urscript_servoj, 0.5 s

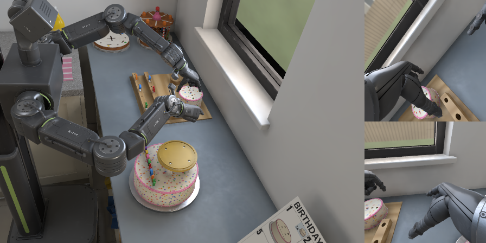R joints 91 41 -89 96 59 -46 98, 643 -68 1071, 17 66 -73, 97 -26 0, 60, tips 12 -10 103, 13 87 104, 5 36 62, -8 34 55, -18 33 50. L joints 116 16 -120 74 86 -59 60, 660 75 1072, 0 9 -100, -100 -1 0, 61, tips 13 11 103, 13 -89 104, 6 -37 63, -8 -33 56, -18 -33 50. Torso joints 718. Base. Camera 347 -1029 1909, 20 72 -67, 98 -16 12
servoj([1.5926, 0.7131, -1.5480, 1.6711, 1.0360, -0.7999, 1.7039]) # right
rq_move(67) # right
set_thumb([0.012, -0.010, 0.103]) # right
set_index([0.013, 0.087, 0.104]) # right
set_middle([0.005, 0.036, 0.062]) # right
set_ring([-0.008, 0.034, 0.055]) # right
set_little([-0.018, 0.033, 0.050]) # right
servoj([2.0319, 0.2731, -2.1003, 1.2877, 1.5017, -1.0299, 1.0485]) # left
rq_move(62) # left
set_thumb([0.013, 0.011, 0.103]) # left
set_index([0.013, -0.089, 0.104]) # left
set_middle([0.006, -0.037, 0.063]) # left
set_ring([-0.008, -0.033, 0.056]) # left
set_little([-0.018, -0.033, 0.050]) # left
set_torso([0.718])
set_base([0.000, 0.000, 0.0000])

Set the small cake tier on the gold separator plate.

set_thumb([0.012, -0.010, 0.104]) # right
set_index([0.013, 0.089, 0.104]) # right
set_little([-0.018, 0.033, 0.049]) # right
rq_move(120) # left
set_thumb([0.060, -0.070, 0.076]) # left
set_index([0.028, -0.121, 0.080]) # left
set_middle([0.005, -0.131, 0.084]) # left
set_ring([-0.019, -0.122, 0.082]) # left
set_little([-0.041, -0.101, 0.073]) # left
set_base([0.000, 0.000, -0.0003])
